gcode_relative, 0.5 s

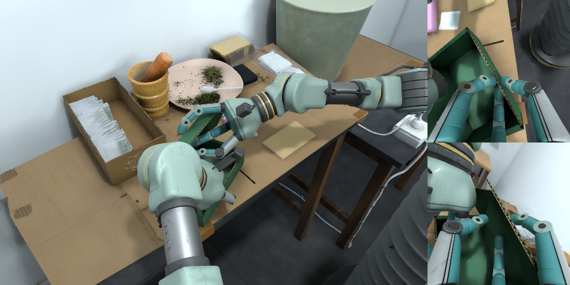R 567 288 140, 33 90 -27, 94 -31 10, 44, tips 0 -30 147, 26 15 147, -26 15 146. L 491 282 41, 14 -50 -86, -95 -30 2, 10, tips 0 13 147, 11 -6 146, -12 -6 146. Base. Camera 179 539 619, 54 -43 -72, -64 -77 -2

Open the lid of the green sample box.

T1 G91 G1 X0.0 Y0.0 Z0.0 A0.0 B0.0 C0.0 S43.7
T1 M100 (index) 0.8 -0.2 1.2
